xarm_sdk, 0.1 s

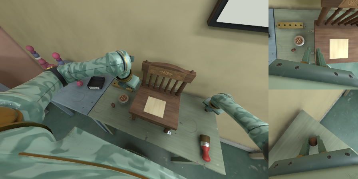R 618 -388 28, 31 -25 -92, -63 -78 0, 24. L 425 153 270, 33 -9 -94, -24 -97 0, 19. Base. Head 21 52. Camera 136 27 649, 58 22 -79, 36 -93 0
right.set_servo_cartesian([618.4, -387.7, 27.6, 179.8, -23.4, -39.0])
right.set_gripper_position(188)
left.set_servo_cartesian([424.5, 152.9, 269.7, 179.8, -19.8, -13.9])
left.set_gripper_position(145)
base.move(0.0, 0.0, 0.0)
head.move(21.0, 51.8)

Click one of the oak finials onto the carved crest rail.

right.set_servo_cartesian([617.7, -382.8, 56.8, 179.6, -23.3, -37.4])
right.set_gripper_position(0)
left.set_servo_cartesian([424.5, 153.1, 269.7, 179.8, -19.8, -13.9])
base.move(0.0, 0.1, 0.0)
